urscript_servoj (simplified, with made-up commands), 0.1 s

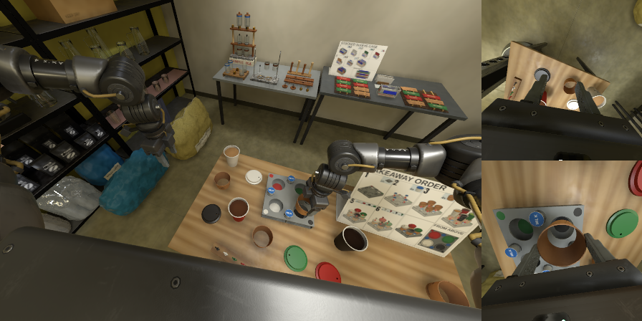R joints 80 33 -110 112 -69 -17 72, 429 -225 136, 0 1 -100, -100 -9 0, 84. L joints 112 48 -119 121 -72 6 69, 450 330 311, 0 0 -100, 100 -3 0, 55. Torso joints 889. Base. Camera 124 11 777, 60 9 -80, 15 -99 0
right: servoj([1.3985, 0.5763, -1.9201, 1.9497, -1.1994, -0.2957, 1.2485])
right: rq_move(61)
left: servoj([1.9544, 0.8329, -2.0755, 2.1071, -1.2573, 0.1076, 1.1988])
left: rq_move(128)
set_torso([0.889])
set_base([0.000, 0.000, 0.0000])

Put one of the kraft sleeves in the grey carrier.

right: servoj([1.3283, 0.5677, -1.9337, 1.8723, -1.1454, -0.3375, 1.1747])
right: rq_move(69)
left: servoj([1.9544, 0.8313, -2.0750, 2.1076, -1.2576, 0.1076, 1.2010])
set_base([0.000, 0.000, 0.0002])
